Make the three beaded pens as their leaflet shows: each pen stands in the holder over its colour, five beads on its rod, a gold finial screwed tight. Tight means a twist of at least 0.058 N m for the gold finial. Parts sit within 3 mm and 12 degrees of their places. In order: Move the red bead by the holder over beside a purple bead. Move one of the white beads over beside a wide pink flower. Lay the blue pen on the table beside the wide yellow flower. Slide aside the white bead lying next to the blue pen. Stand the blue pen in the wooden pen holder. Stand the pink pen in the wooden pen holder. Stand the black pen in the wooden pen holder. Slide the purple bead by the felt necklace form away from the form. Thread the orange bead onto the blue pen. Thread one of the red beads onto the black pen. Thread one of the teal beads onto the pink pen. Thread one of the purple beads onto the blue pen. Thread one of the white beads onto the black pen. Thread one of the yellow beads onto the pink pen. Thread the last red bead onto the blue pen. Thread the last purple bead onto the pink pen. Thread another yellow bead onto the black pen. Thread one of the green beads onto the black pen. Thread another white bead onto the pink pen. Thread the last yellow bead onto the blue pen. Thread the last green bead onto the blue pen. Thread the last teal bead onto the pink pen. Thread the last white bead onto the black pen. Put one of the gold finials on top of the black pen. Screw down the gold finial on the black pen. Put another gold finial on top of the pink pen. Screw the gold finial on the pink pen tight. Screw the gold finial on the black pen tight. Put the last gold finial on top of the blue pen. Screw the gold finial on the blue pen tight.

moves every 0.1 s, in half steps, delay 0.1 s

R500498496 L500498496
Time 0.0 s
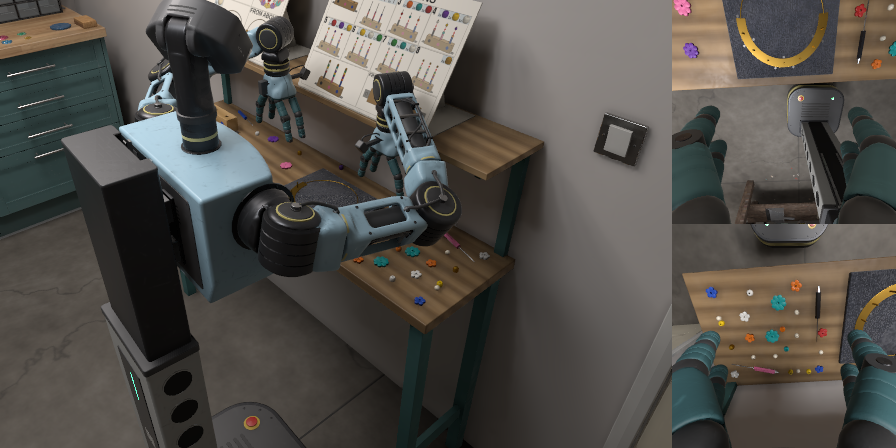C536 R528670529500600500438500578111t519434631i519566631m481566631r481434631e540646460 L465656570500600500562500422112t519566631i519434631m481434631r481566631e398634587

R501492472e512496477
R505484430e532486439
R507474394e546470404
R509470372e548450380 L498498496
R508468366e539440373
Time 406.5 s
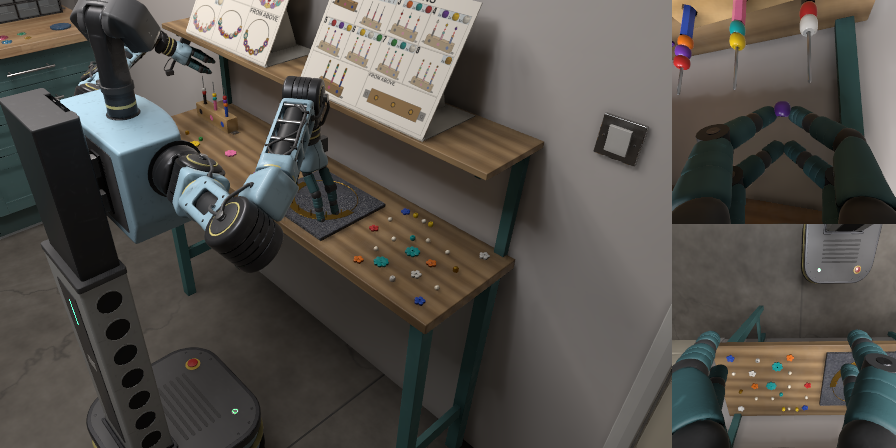C536 R484659493500600500433500574111t519434631i519566631m481566631r481434631e464632425 L389678732576554536457500590010t519511631i519486631m481493629r481508629e334656637

L508502479i499506498
L526508442500498500500
L534512425
L529508437
L516504463498502498500
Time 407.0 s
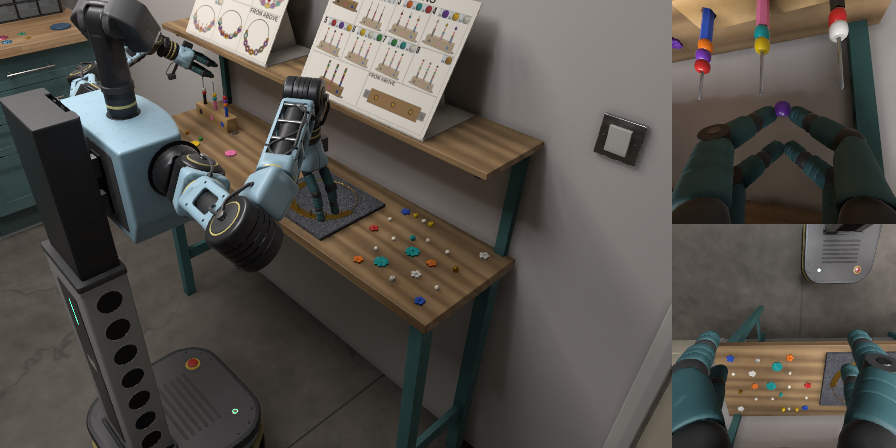C536 R484659493500600500433500574111t519434631i519566631m481566631r481434631e464632425 L393680725575555538455499589009t519511631i519486632m481493629r481508629e325656634

Lt500496498i499507497m500501499
Lt500497499i500505498m500500499
hold
hold
hold
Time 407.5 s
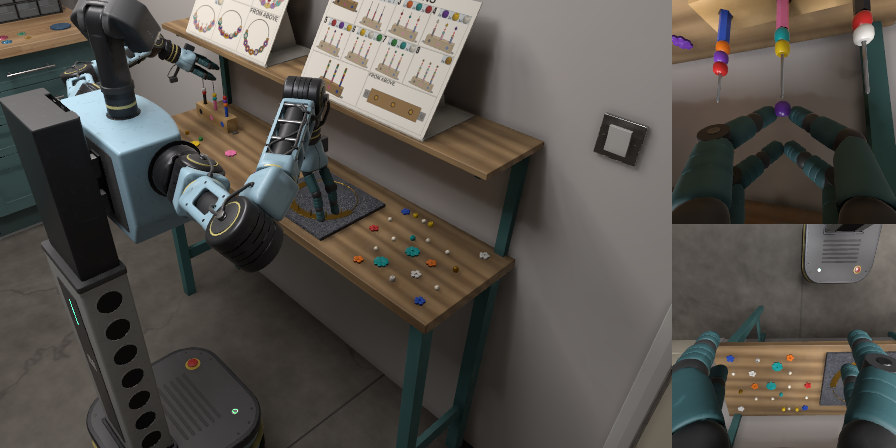C536 R484659493500600500433500574111t519434631i519566631m481566631r481434631e464632425 L394680722576554537456500590010t519512631i519486631m481492629r481507629e322656632

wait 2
L500500498
L500504498
L500506496
L500506498
L500504498
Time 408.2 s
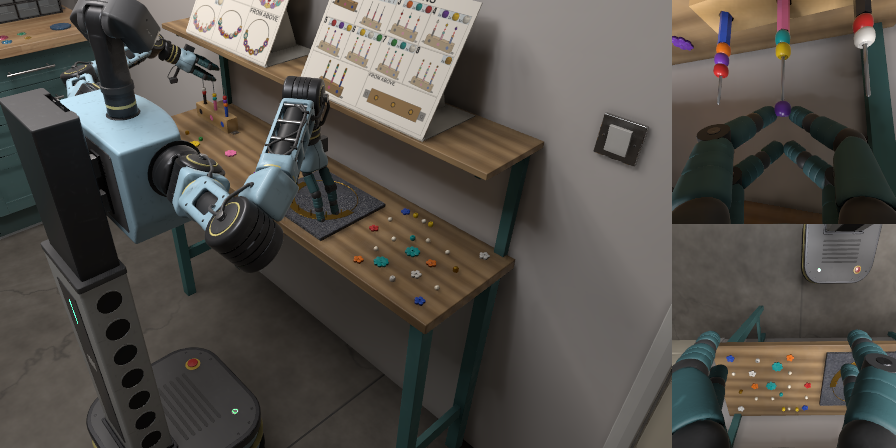C536 R484659493500600500433500574111t519434631i519566631m481566631r481434631e464632425 L394681722576554536456501590010t519512631i519486631m481492629r481507629e322656632

hold
hold
hold
L500488498500500502500
L498480500
L495476506
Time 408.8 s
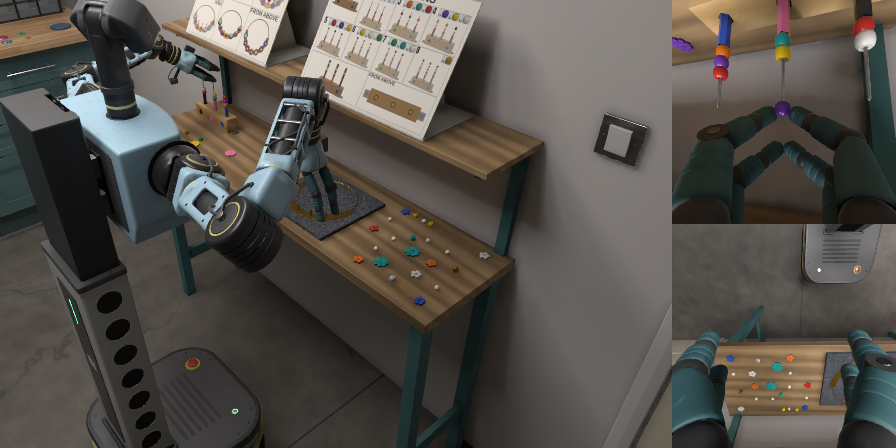C536 R484659493500600500433500574111t519434631i519566631m481566631r481434631e464632425 L395682722576554536456500590010t519512631i519486631m481492629r481507629e322656632

L491480513
L485486525
L482492536
L477496544
L477498544
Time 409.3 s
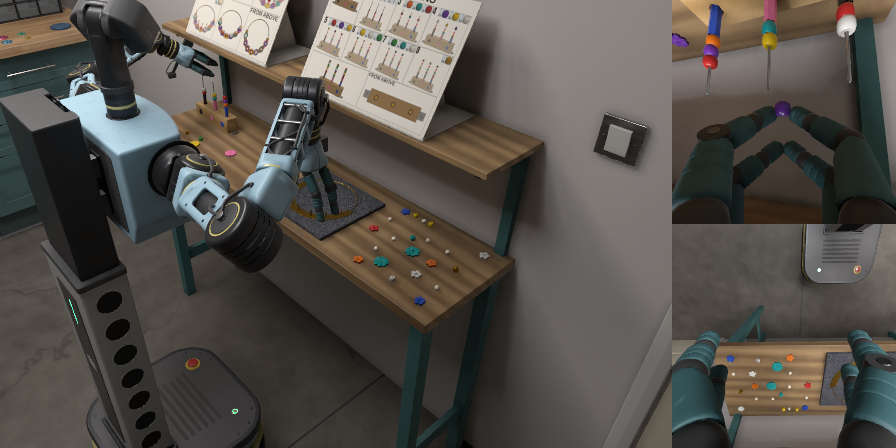C536 R484659493500600500433500574111t519434631i519566631m481566631r481434631e464632425 L392678726575555536456500590010t519512631i519486631m481492629r481507629e326656634

L485498531502500500500
Lt500496498i501506497m500501500
Lt500495498i501507497m500503500r500498499
Lt500496499i501505498m500501501r500499500
Li501506498
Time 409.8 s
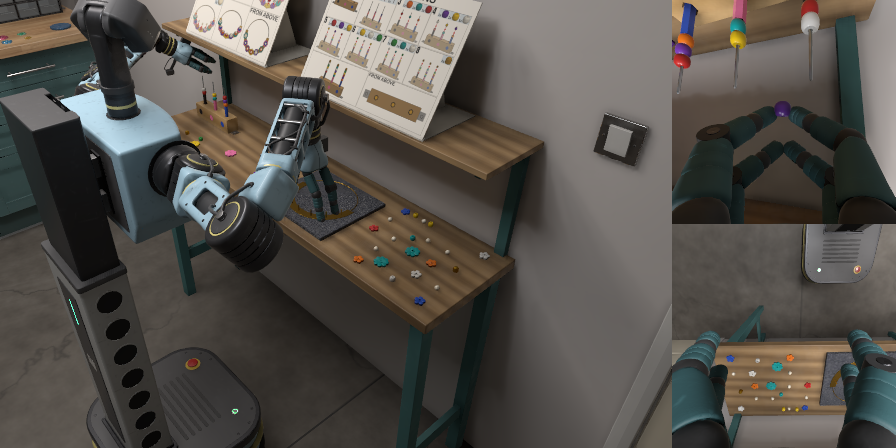C536 R484659493500600500433500574111t519434631i519566631m481566631r481434631e464632425 L390678732575555536457500590009t519511631i519486631m481493629r481507629e335656637

Li501506498
L506502479i501506499
L522510442500498500500
L530514425
L527510436498500498500
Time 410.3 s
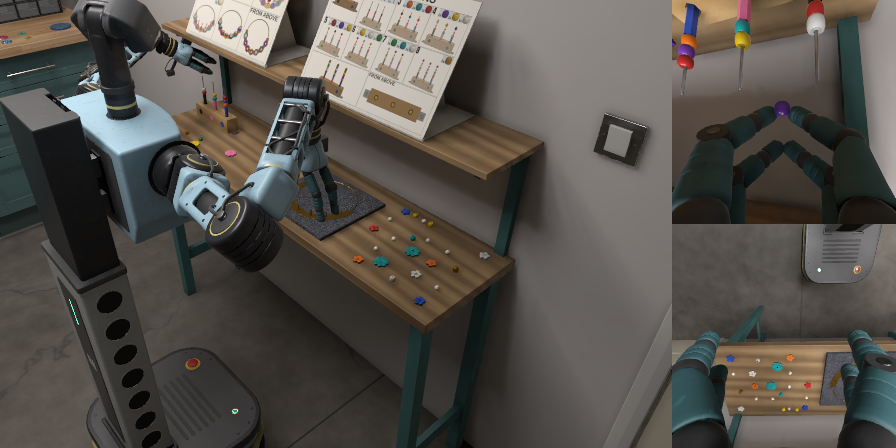C536 R484659494499600500433500574111t519434631i519566631m481566631r481434631e464632425 L391679730575555537456499590009t519511631i519486632m481493630r481507630e330657636

Li501506497m500501499r500500499
hold
Li501506498
L498498498500502500500i501506498
Li501506498r500499500
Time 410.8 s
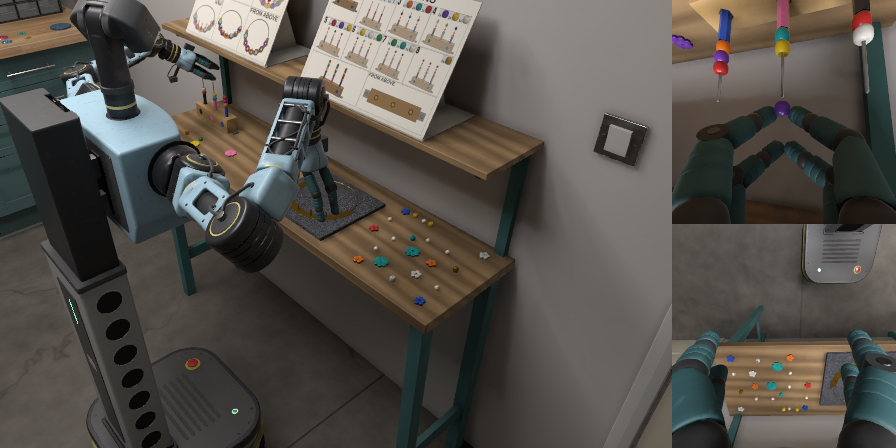C536 R484659493500600500433500574111t519434631i519566631m481566631r481434631e464632425 L394680722575555537456501590009t519511631i519486631m481493629r481508629e322656632

Li501506498
L500498498i501506498
L500502498i501506498
L500504498i502506498
L498506498i502506498
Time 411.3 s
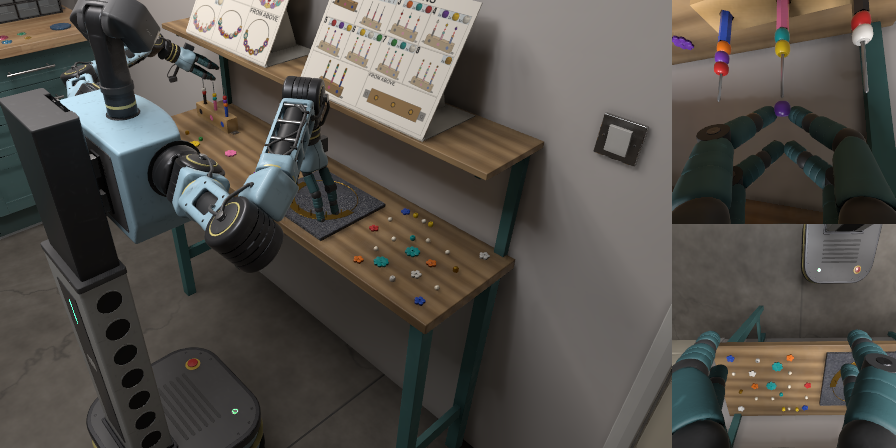C536 R484659493500600500433500574111t519434631i519566631m481566631r481434631e464632425 L394680722575555536456500590009t519511631i519486631m481493629r481508629e322656632

L498506498i502506498
Li502506498
Li502506498
Li502506498
Li502506498
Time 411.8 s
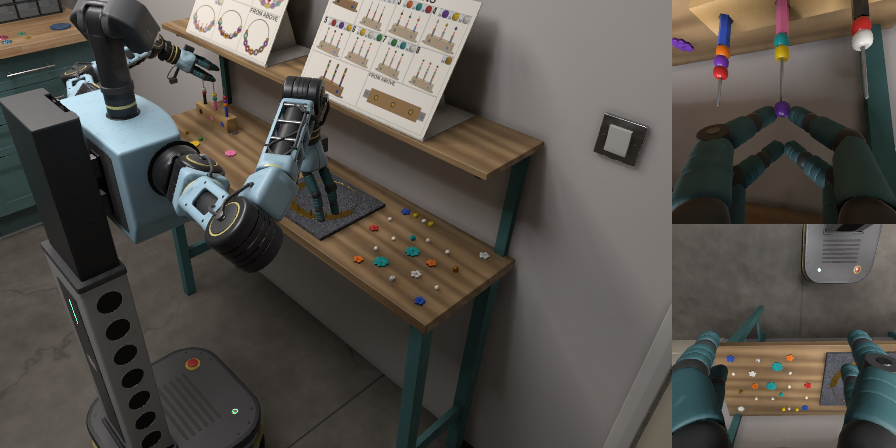C536 R484659493500600500433500574111t519434631i519566631m481566631r481434631e464632425 L394681722575555536456500590009t519511631i519486631m481493629r481508629e322656632

L500500498i502506498
Li502506498
Li502506498
Li502506498
L500502498i502506498
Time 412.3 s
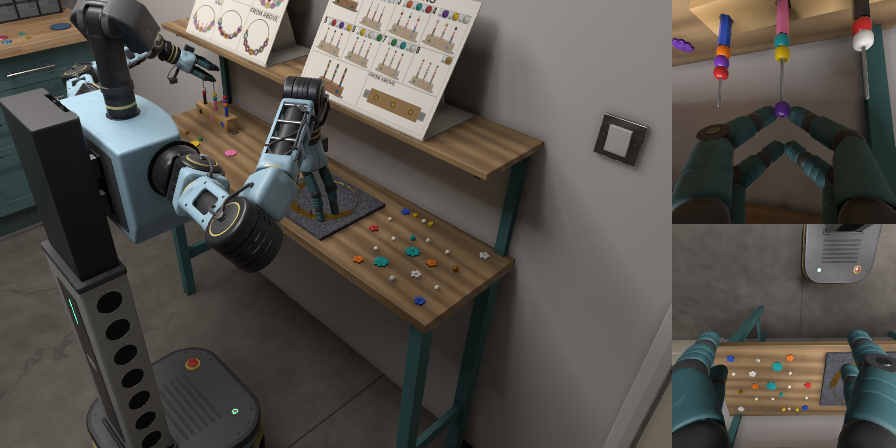C536 R484659493500600500433500574111t519434631i519566631m481566631r481434631e464632425 L394681722575555536456500590009t519511631i519486631m481493629r481508629e322656632

L500506498i502507497m500502499r500498499
L498512498t499495498i502509497m500503499r500497499
L498516498i502509497r500496499
L500518498i502509497m500503499
L500512500t500496499i502506498m500501500r500499500
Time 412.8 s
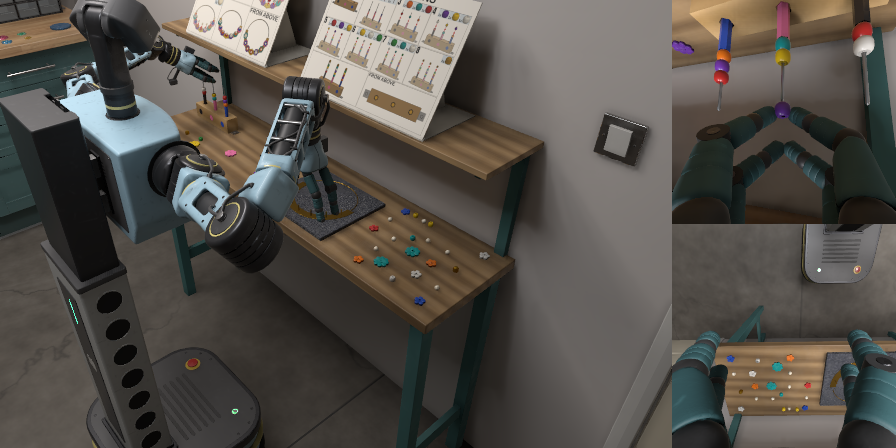C536 R484659493500600500433500574111t519434631i519566631m481566631r481434631e464632425 L394683722575555536456500590009t518511631i519486631m481493629r481507629e322657632

L498506498i502506498m500499500r500501500
Li502506498m500500499
Lt501497498i502506498m500501500
L500500498i502506498m500501500r500499500
Lt500496498i502506498
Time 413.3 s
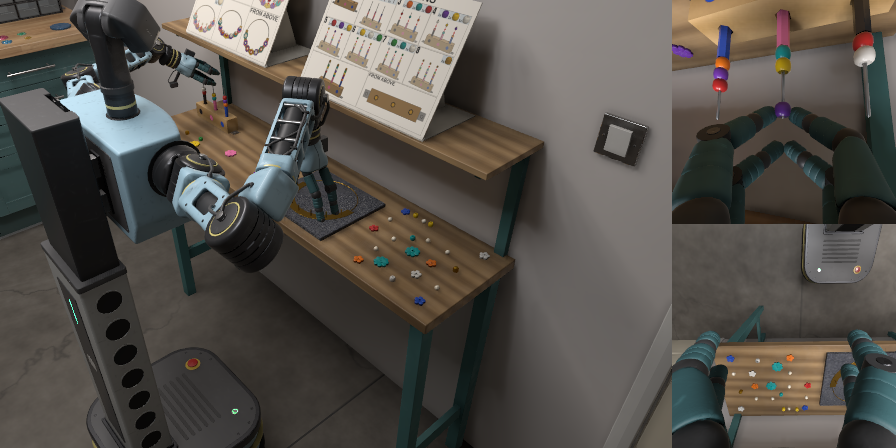C536 R484659493500600500433500574111t519434631i519566631m481566631r481434631e464632425 L394685722575555536456500590010t518511631i519486631m481493629r481508630e322657632

Li502505498
L498506498i502506498
L498520498i502506498
L498532498i502506498
L498536498i502506498
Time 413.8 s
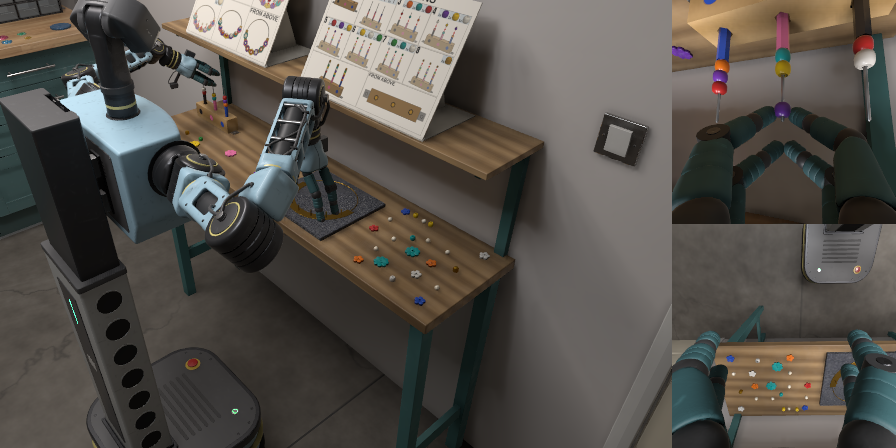C536 R484659493500600500433500574111t519434631i519566631m481566631r481434631e464632425 L394686722575555536456500590010t518511631i519486631m481493630r481508630e322658632

L498528498t500497499i502506498
L498516498i502506498
Lt500498500i501503499
Lt500499500i500501500m500501500r500500499
Lt500502500i500498500m500498500r500502500
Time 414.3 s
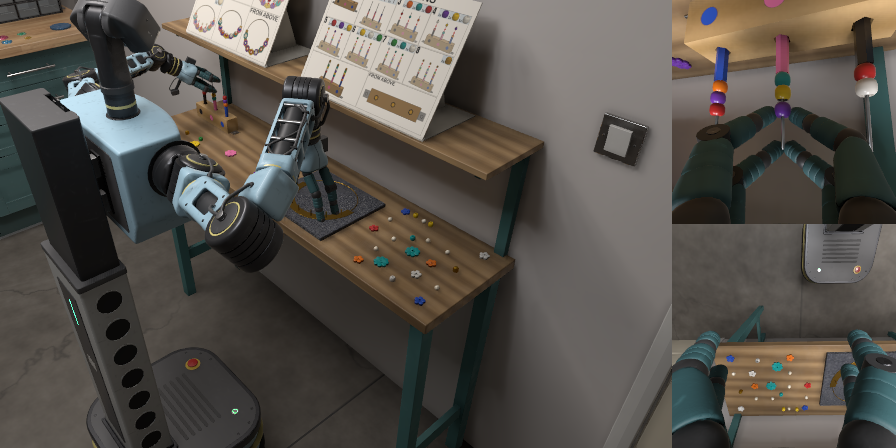C536 R484659493500600500433500574111t519434631i519566631m481566631r481434631e464632425 L394692722575555536456500590010t518512631i519486631m481493630r481508630e322659632

Lt500504499i500496500m500496500r500504500
Lt500508500i500493500m500490501r500509501
Lt500506500i500495500m500490501r500509501
Li500498499m500492501r500508501
hold
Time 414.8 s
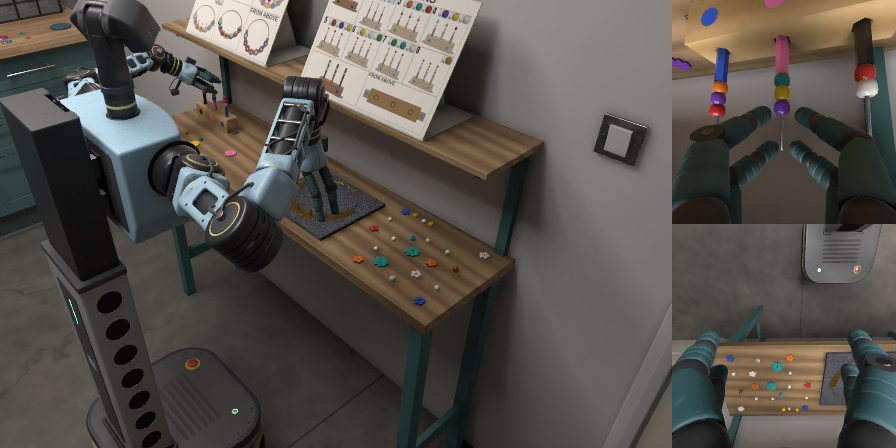C536 R484659493500600500433500574111t519434631i519566631m481566631r481434631e464632425 L394692722575555536456500590024t518519631i519480632m481484631r481516630e322659632

L489498493
L468496483502502498500
L453496467t501502500i500498500m500497500r500503500
L453498449500504500500m500497500
L469506430500510502500t500502500
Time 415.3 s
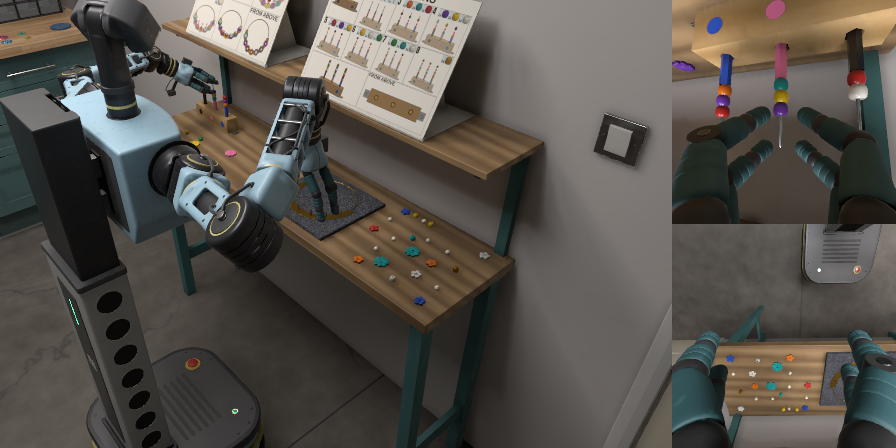C536 R484659493500600500433500574111t519434631i519566631m481566631r481434631e464632425 L390692720576554537457500590024t518520631i519480631m481481631r481520631e318656630

L491518411498514502500t500501500
L513530397498518504500
L530538388498520504500
L547536394498522504500
L568532406498524502500
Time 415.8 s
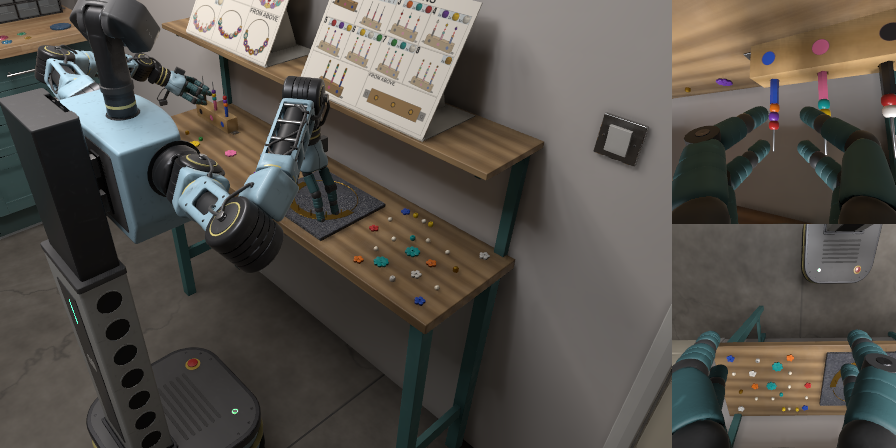C536 R484659493500600500433500574111t519434631i519566631m481566631r481434631e464632425 L389695703578555530465500594028t519522631i519478631m481478631r481522631e309639625

L590526423498524502500
L611522437498524502500
L620516448498524504500e532612523
L623514456500522504500e546624523
L627510461502520504500e568620525
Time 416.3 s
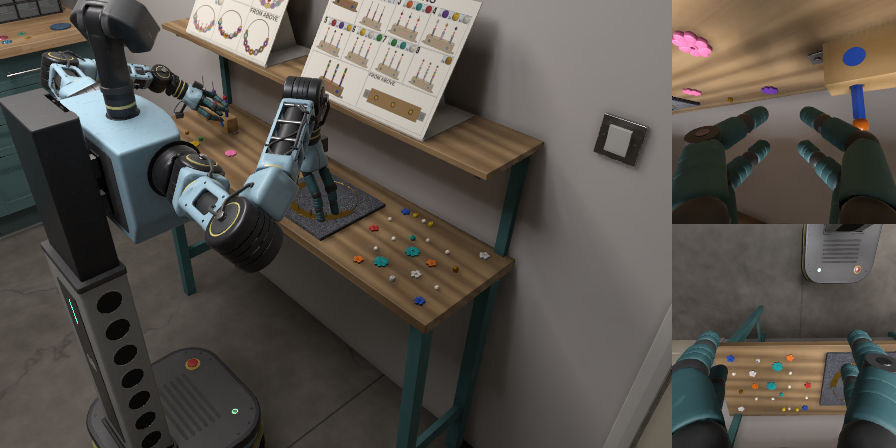C536 R484659493500600500433500574111t519434631i519566631m481566631r481434631e464632425 L410702686581557514483501598028t519522631i519478631m481478631r481522631e313653628

L629512459502520502500e584602527
L631512457502522502500
L629512455502522502500
L629512455502522504500
L629512457502522504500
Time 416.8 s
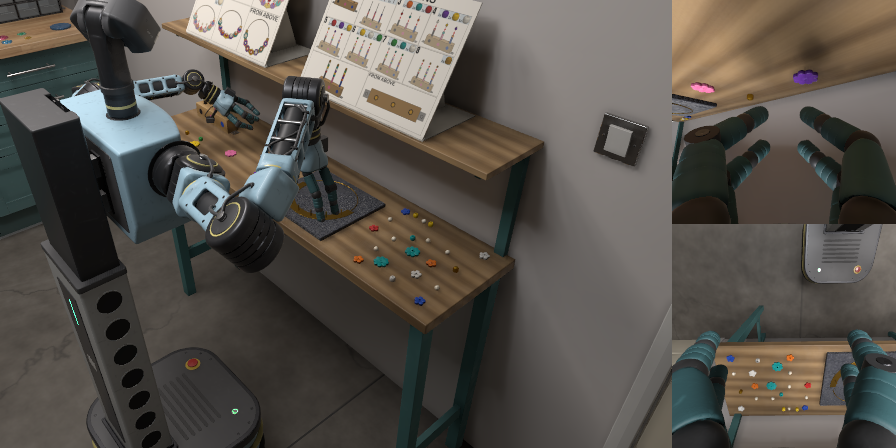C536 R484659493500600500433500574111t519434631i519566631m481566631r481434631e464632425 L437705677581559501498500600028t519522631i519478631m481478631r481522631e332671633

L629514457502522504500
L627514455502522502500
L609512461502518502500
L569506473
hold
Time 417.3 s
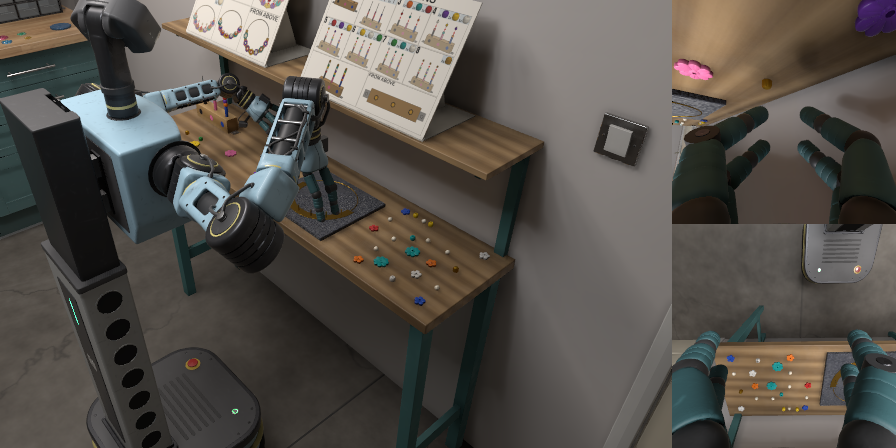C536 R484659493500600500433500574111t519434631i519566631m481566631r481434631e464632425 L461708669579561490512501599028t519522631i519478631m481478631r481522631e352676634

hold
hold
L498500500
hold
B500497500
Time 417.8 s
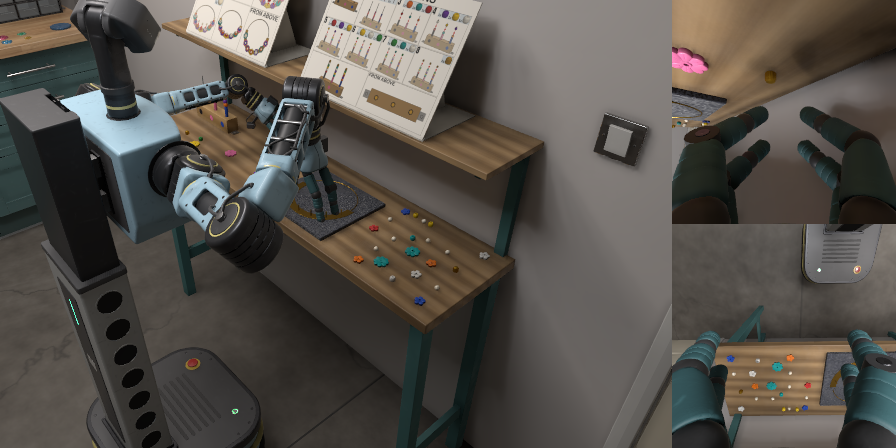C536 R484659493500600500433500574111t519434631i519566631m481566631r481434631e464632425 L465708668578561489514500599028t519522631i519478631m481478631r481522631e356676633

B500490500
B500482500
B500474499
B500466499
B500459499
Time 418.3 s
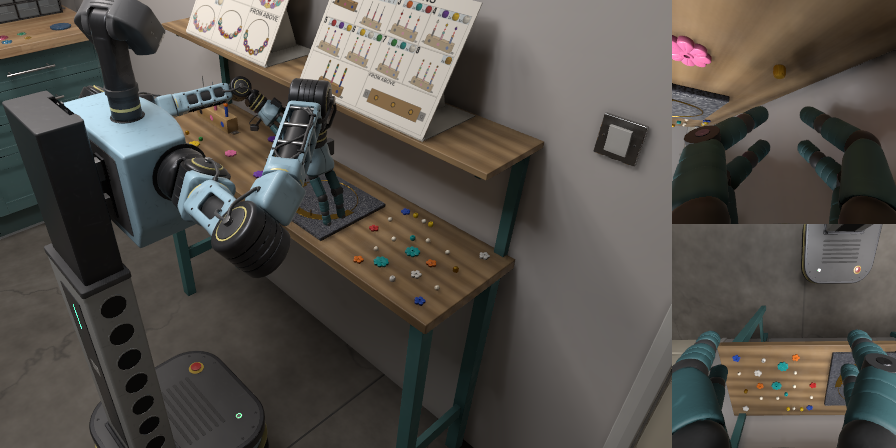C536 R490659487500600500433500574111t519434631i519566631m481566631r481434631e471632417 L470708661578561489514500599028t519522631i519478631m481478631r481522631e364676625

B500454499
B500448498
B500443498
B500439499
B500436499
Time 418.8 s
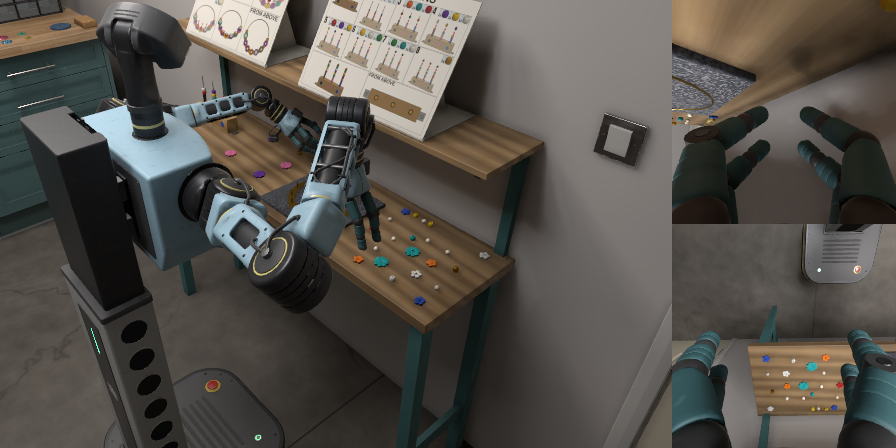C536 R508659466500600500434500575111t519434631i519566631m481566631r481434631e489632395 L490708641578561488515500599028t519522631i519478631m481478631r481522631e383676604

B500433498
B500431498
B500431498
B500431498
B500432498
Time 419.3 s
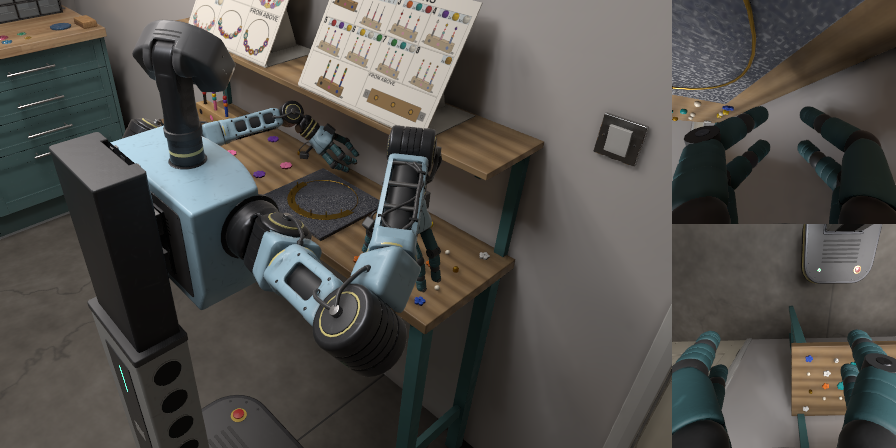C536 R530659441500600500434500575111t519434631i519566631m481566631r481434631e508632373 L512708616578561488515500599028t519522631i519478631m481478631r481522631e404676583

B500435499
B500438499
B500442498
B500447498
B500452499
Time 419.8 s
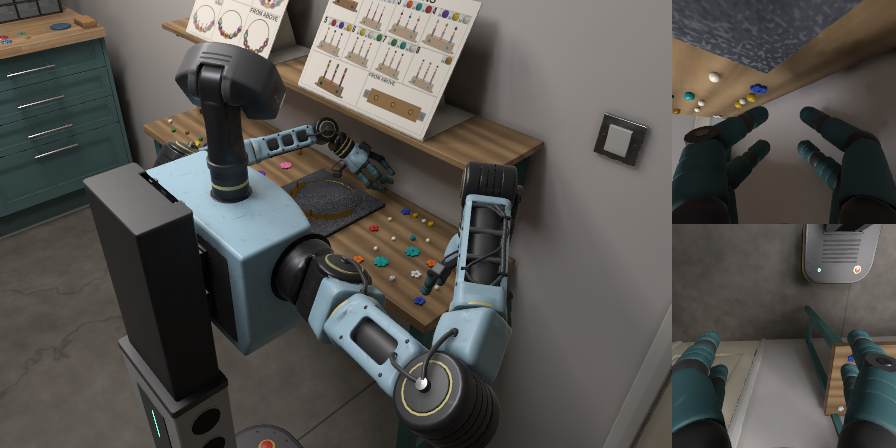C536 R554660412499600500435499576111t519434631i519566631m481566631r481434631e534632342 L538708587578561488516500599028t519522631i519478631m481478631r481522631e431676553

B500458499
B500465499
B500473499
B500480500
B500488500
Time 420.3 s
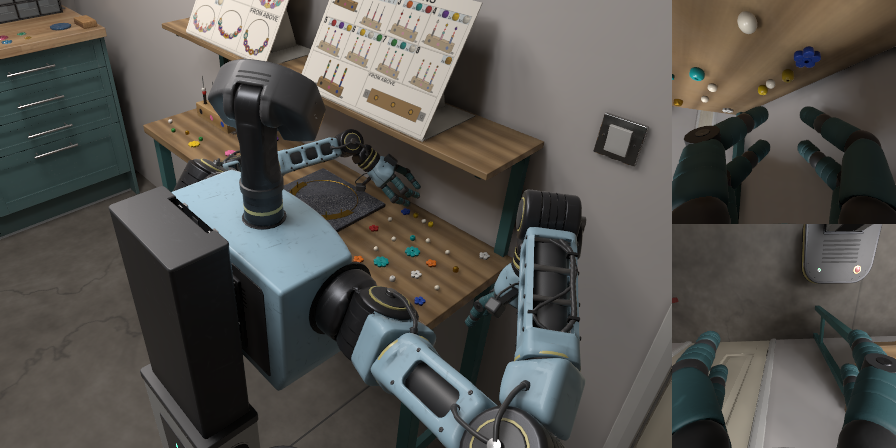C536 R566660398499600500435499576111t519434631i519566631m481566631r481434631e544632330 L551708573578561487516500599028t519522631i519478631m481478631r481522631e441676541

hold
hold
L498502502
L503516506500498500500
L511534509
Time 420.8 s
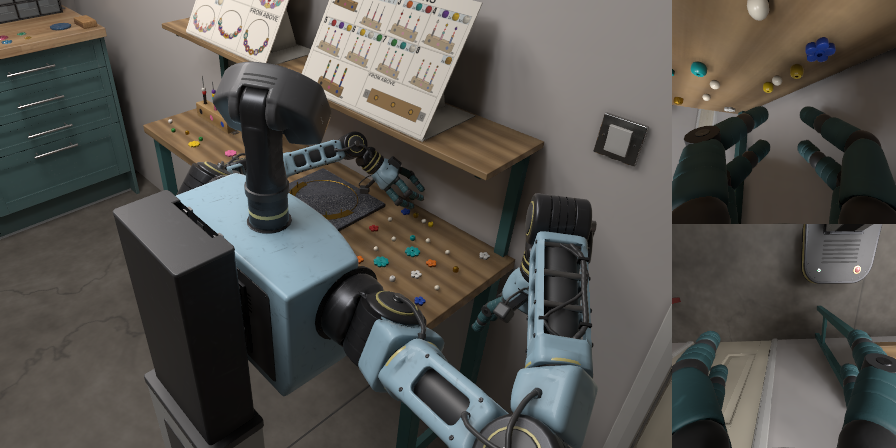C536 R568659396500600500435500576111t519434631i519566631m481566631r481434631e546632328 L552708571578561487516500599028t519522631i519478631m481478631r481522631e443676539

L515544514500496500500
L513546515
L509540513500496500500
L507534507
L506528503
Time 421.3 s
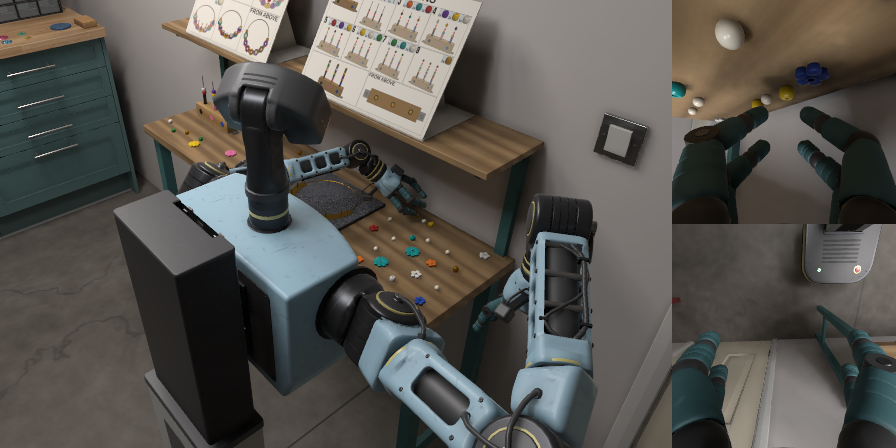C536 R568659396500600500435500576111t519434631i519566631m481566631r481434631e546632328 L555717574578561488514500599028t519522631i519478631m481478631r481522631e449678537

L504522500
L500514500
hold
hold
hold
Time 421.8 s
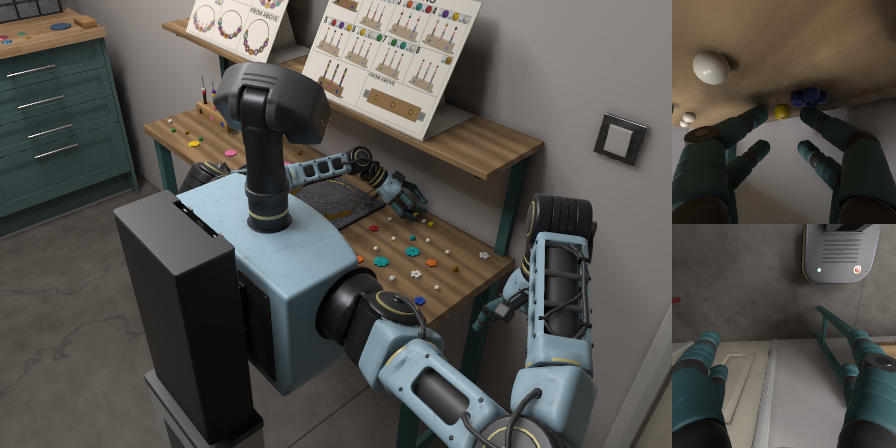C536 R568659396500600500435500576111t519434631i519566631m481566631r481434631e546632328 L556721574578561489514500599028t519522631i519478631m481478631r481522631e450679536

Lt500494500i500505500m500505500r500495500
Lt500498500i500502500m500502500r500498500
Lt500494498i500508498m500508498r500492498
Lt500491497i500514496m500514496r500486496
Lt500490497i500515495m500515495r500485495
hold
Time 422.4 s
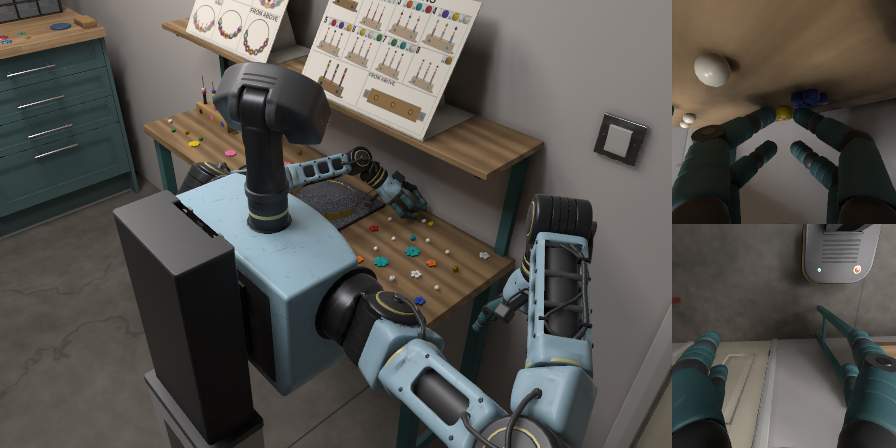C536 R568659396500600500435500576111t519434631i519566631m481566631r481434631e546632328 L556721574578561489514500599005t518512629i519490628m481491628r481509628e450679536

Lt500498500i500503500m500503500r500497500
Lt500498500i500502500m500503500r500497500
Lt500503503i500494505m500495504r500505504
Lt500503502i500496503m500497502r500503502
Lt500502502i500495503m500495502r500504502
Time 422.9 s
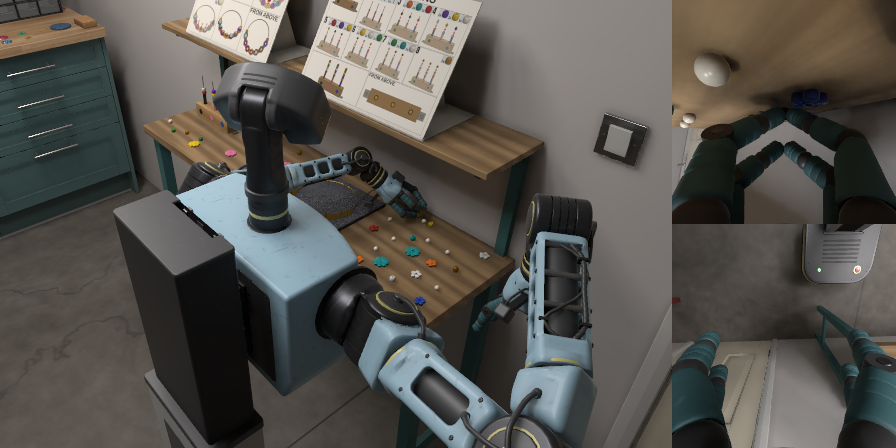C536 R568659396500600500435500576111t519434631i519566631m481566631r481434631e546632328 L556721574578561489514500599003t518511630i519492629m481492629r481509629e450679536

Lt500499500i500501500m500502500r500498500
Lt500495498i500507497m500508497r500492497
Lt500493497i500511495m500512495r500488495
Lt500494498
Lt500497499i500505498m500506497r500494497
L500498498t500501501i500498501m500499500r500501500
L500498496t500504502i500493503m500494502r500506502
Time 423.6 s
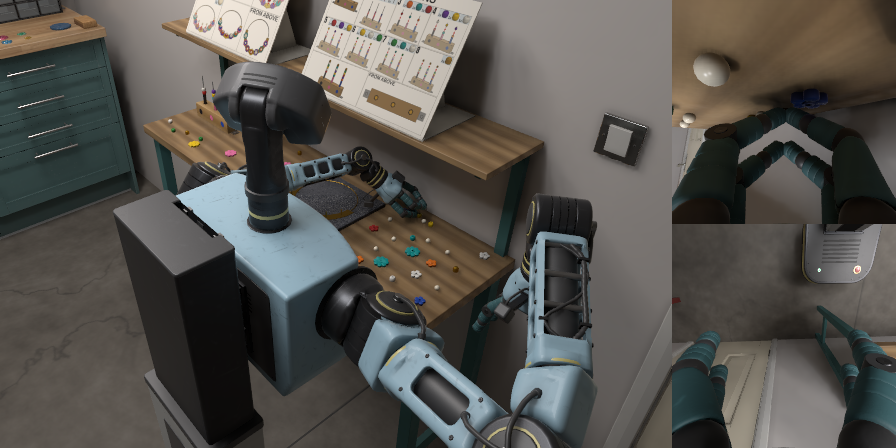C536 R568659396500600500435500576111t519434631i519566631m481566631r481434631e546632328 L556721574578561489514500599000t518508629i519495629m481493629r481506629e450679536

L502498496t500504502
L498498500
hold
L496500502t500502500
Li500498500
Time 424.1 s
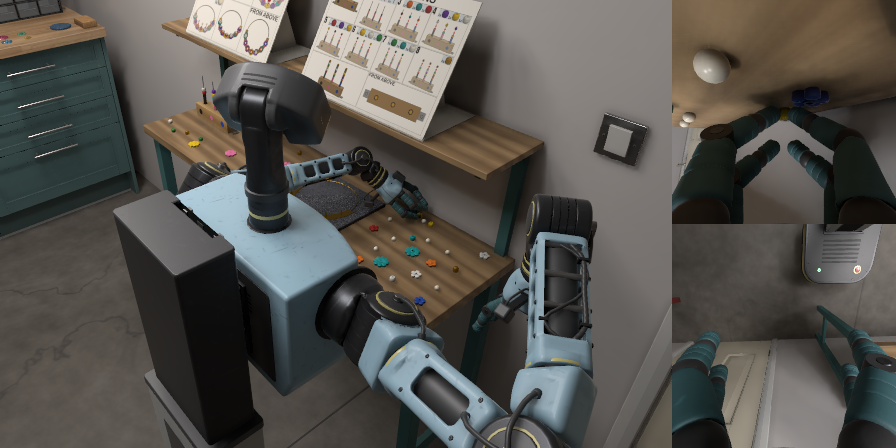C536 R568659396500600500435500576111t519434631i519566631m481566631r481434631e546632328 L556720574578561489514500599007t518511631i519489631m481488631r481511631e451679536

Lt500501500
hold
L498500498t500499500
L500500496i500499501
hold
hold
Li500498501
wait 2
L494492499t500508500i500489501m500492500r500508500
L490482501t500509500i500487501
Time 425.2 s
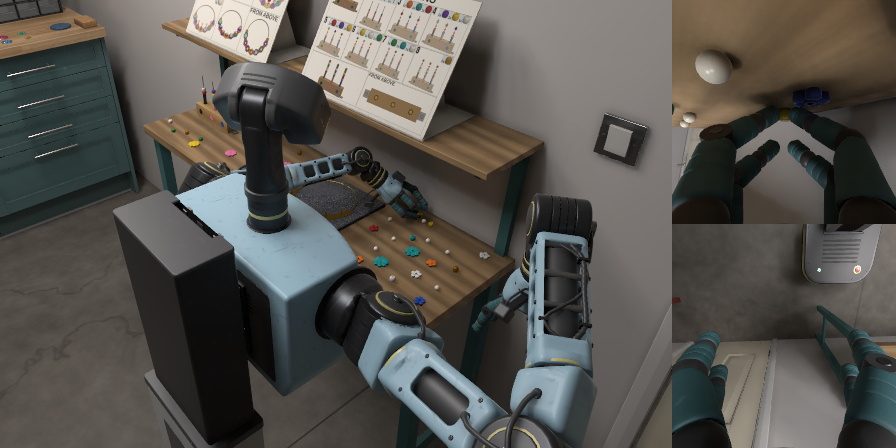C536 R568659396500600500435500576111t519434631i519566631m481566631r481434631e546632328 L556721574578561489514500599007t518512631i519489631m481488631r481512631e450679536

L484468502500504500500t500507500
L479454506500508498500i500497499
L479442508499516494500i500502499
L479438512499522492500
L483452508499520492500
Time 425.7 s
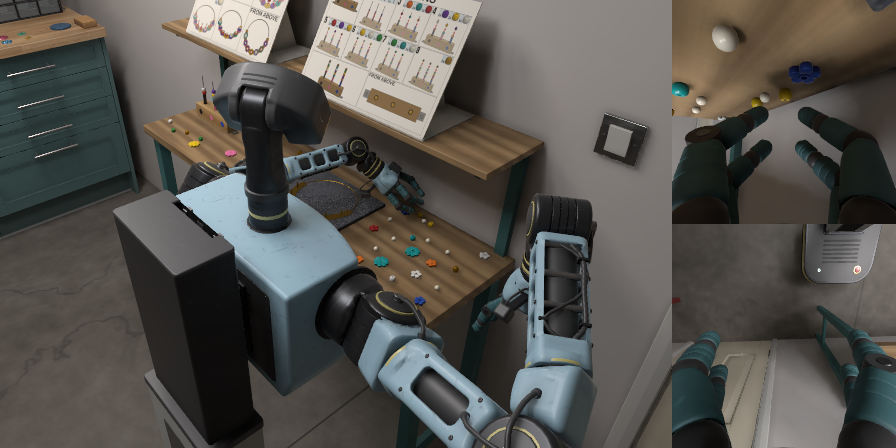C536 R568659396500600500435500576111t519434631i519566631m481566631r481434631e546632328 L553713575578560485519500598026t518520631i519479631m481480631r481519631e448677538

L489470505
hold
L498494500
hold
hold
L523500474501498512500t500502500i500498500m500498500r500503500
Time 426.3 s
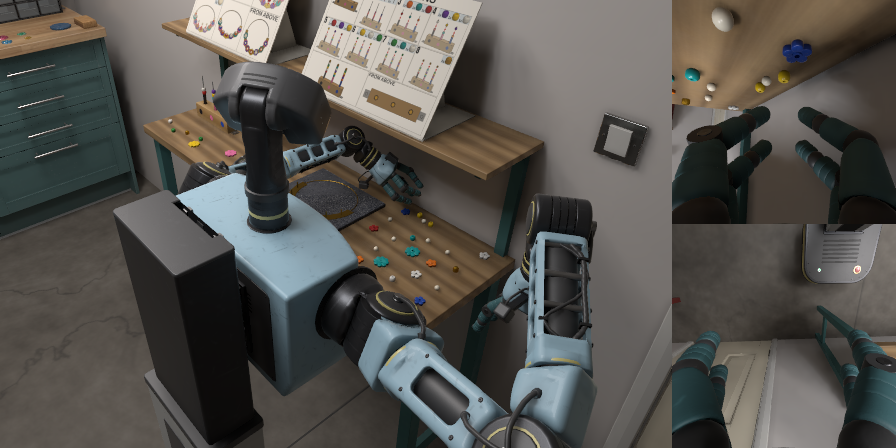C536 R568659396500600500435500576111t519434631i519566631m481566631r481434631e546632328 L551708576579558479526500597024t518520631i519480631m481480631r481519631e449675539

L547498451504498522500
L565498432507500531500r500502500
L568496429509500531500
L547496449508500523500
L525496470
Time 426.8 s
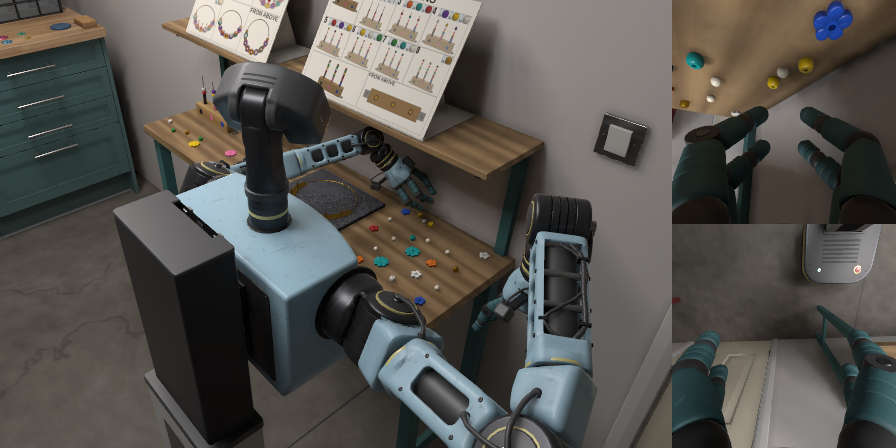C536 R568659396500600500435500576111t519434631i519566631m481566631r481434631e546632328 L562708566568571481526501597028t518522631i519478631m481478631r481522631e458671538

hold
hold
hold
hold
L500518500497500490500
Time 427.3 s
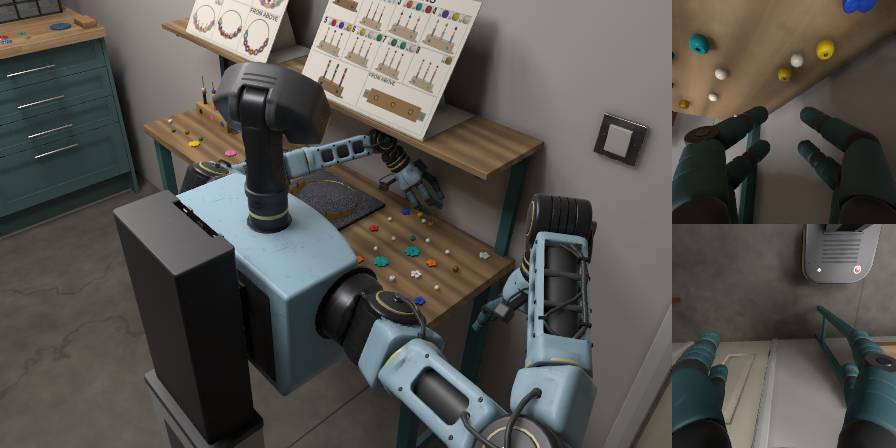C536 R568659396500600500435500576111t519434631i519566631m481566631r481434631e546632328 L563708563566573482525500597028t518522631i519478631m481478631r481522631e459671538

L502536498494500479500
L502548500492500475500
L502548500494500477500
L500540500496500481500
L500534498497500488500
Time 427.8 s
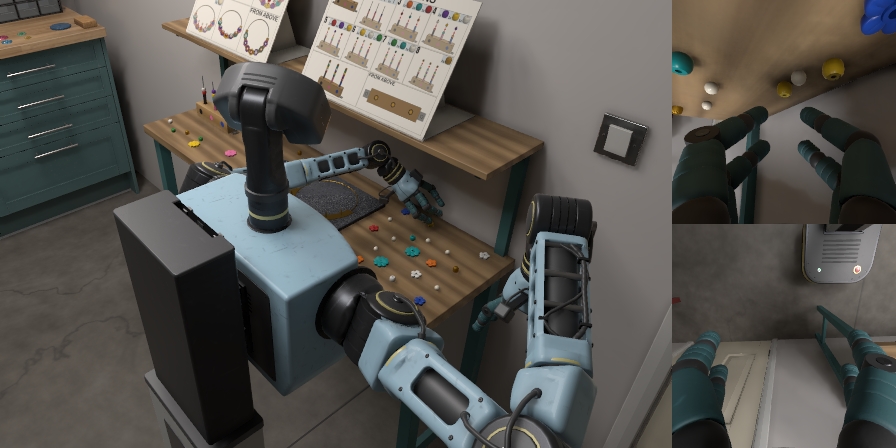C536 R568659396500600500435500576111t519434631i519566631m481566631r481434631e546632328 L565715563574564479526501597028t518522631i519478631m481478631r481522631e458676536

L500526498
L502520498
L502512498
hold
L498502500
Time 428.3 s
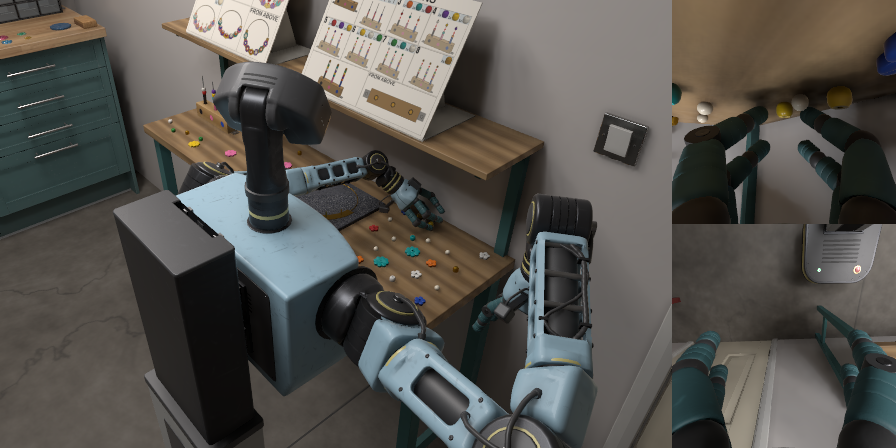C536 R568659396500600500435500576111t519434631i519566631m481566631r481434631e546632328 L565720563577560479526501597028t518522631i519478631m481478631r481522631e458679534

hold
Lt500490500i500510500m500510500r500490500
Lt500497499i500505499m500505499r500495499
Lt500493498i500510497m500510497r500490497
Lt500496499i500507498m500506498r500494498
Li500505499
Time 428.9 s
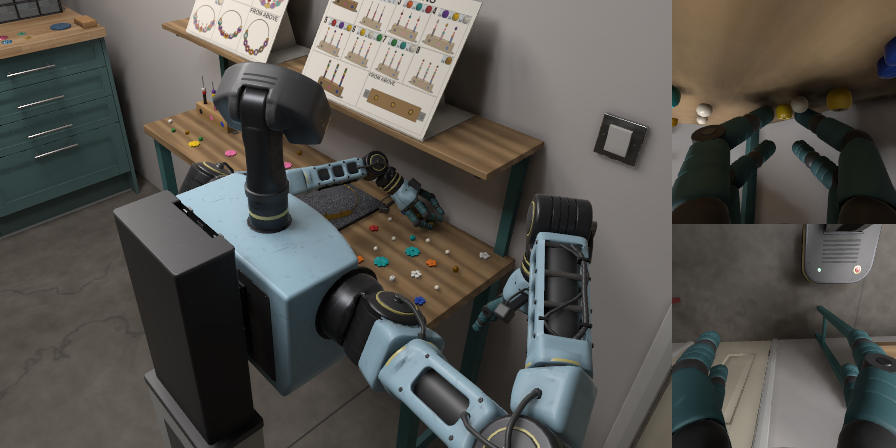C536 R568659396500600500435500576111t519434631i519566631m481566631r481434631e546632328 L565721563577560479526501597016t518517630i519484630m481485630r481515630e458679534

Li500502500m500501500r500499500
Lm500501501r500499501
Lt500498499i500503499m500501500r500499500
Lt500497499
Li500504499m500502500r500498500
hold
Li500505499
Lt500497499r500499499
Lt500496499m500501499r500498499
Li500506498m500502499
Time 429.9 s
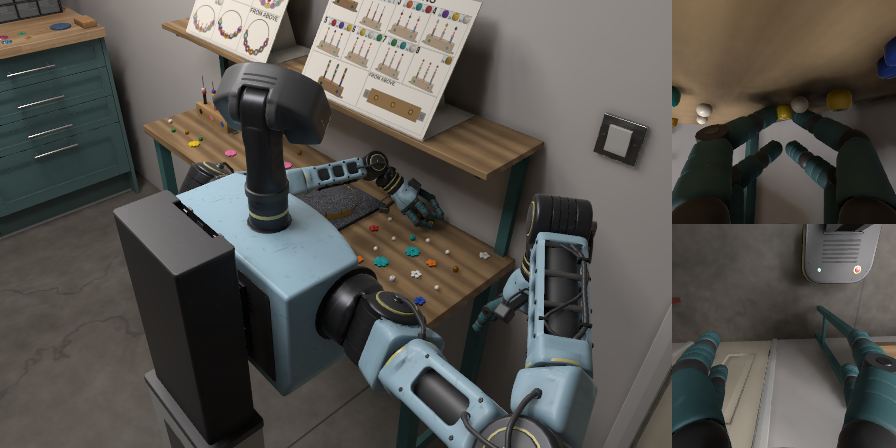C536 R568659396500600500435500576111t519434631i519566631m481566631r481434631e546632328 L565721563577560479526501597011t518514630i519487630m481491629r481509629e458679534

hold
L498498502r500499500
Lt500496499i500507498r500499500
Lm500501500
Lt500495499m500502500r500498500
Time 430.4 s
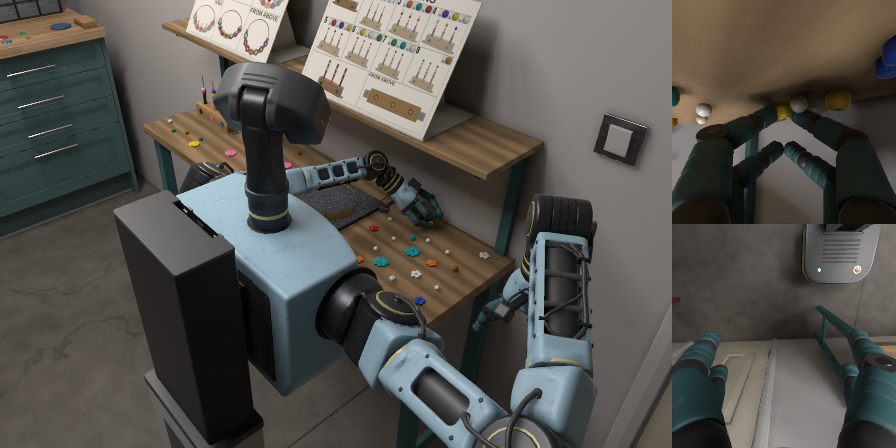C536 R568659396500600500435500576111t519434631i519566631m481566631r481434631e546632328 L565720563577560479526501597010t518514630i519487630m481492629r481508629e459679534

Li500507497m500502499r500498499
L496498498m500502499
L496488498500500498500
L492476499500498498500i500507498r500499500
L481462508500496496500i500506498m500501500
